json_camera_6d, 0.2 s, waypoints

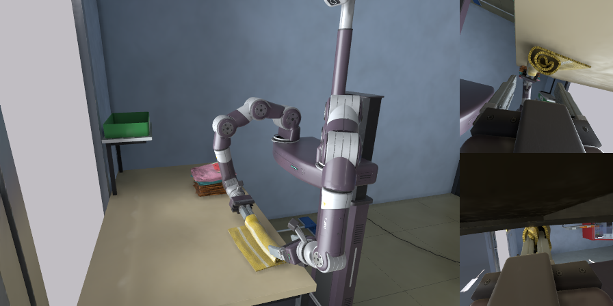R 87 274 1134, 37 59 -71, 90 -4 43, 10. L 176 301 915, -34 16 93, -89 26 -37, 80. Base. Camera 639, 0 -95 -30
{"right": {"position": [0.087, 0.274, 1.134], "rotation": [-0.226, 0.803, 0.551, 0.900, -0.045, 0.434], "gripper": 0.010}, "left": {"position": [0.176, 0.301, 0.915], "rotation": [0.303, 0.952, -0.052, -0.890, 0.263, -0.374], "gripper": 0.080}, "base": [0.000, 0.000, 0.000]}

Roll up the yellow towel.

{"right": {"position": [0.087, 0.275, 1.135], "rotation": [-0.225, 0.800, 0.556, 0.899, -0.049, 0.434], "gripper": 0.009}, "left": {"position": [0.171, 0.312, 0.927], "rotation": [0.269, 0.961, -0.067, -0.897, 0.225, -0.379], "gripper": 0.080}, "base": [0.000, 0.000, 0.000]}
